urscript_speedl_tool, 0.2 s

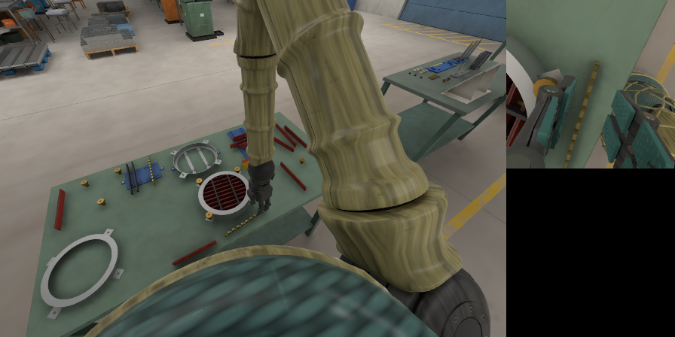R 27 684 393, 1 100 1, 57 0 -82, 42. Base. Camera 776, 0 76 65, 100 0 0

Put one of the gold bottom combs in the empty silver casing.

speedl(in_tool([0.000, 0.000, 0.000, 0.00, 0.00, 0.00]), a=5)
rq_move(161)
set_base([0.000, 0.000, 0.00])
